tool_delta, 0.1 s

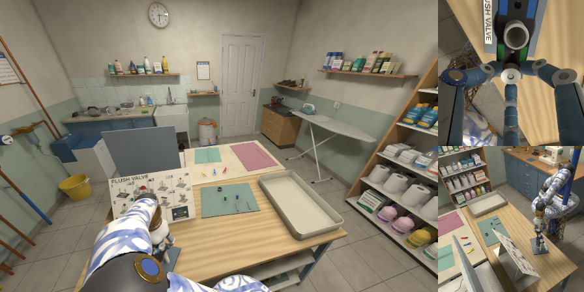R -231 645 305, 0 100 1, 58 0 81, 28, tips 0 -22 147, 19 11 147, -19 11 147. Base. Camera 1624, 0 51 86, 100 0 0

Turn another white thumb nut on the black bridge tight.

R500500501500500461480t500506500i495497500m505497500 B500500500
